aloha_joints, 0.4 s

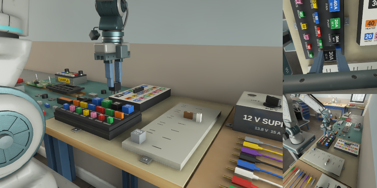R joints 2 8 21 119 -4 54 111, 430 113 137, -1 -1 -100, 100 1 -1, 27. Torso joints 475. Base. Camera -12 -294 275, 79 54 -29, 57 -82 0
[0.037, 0.134, 0.364, 2.082, -0.069, 0.945, 1.930, 0.24, 0.475, 0.000, 0.000, 0.000]

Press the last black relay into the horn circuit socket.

[-0.145, 0.260, 0.421, 1.922, -0.129, 0.993, 2.189, 0.00, 0.475, 0.000, 0.000, 0.000]
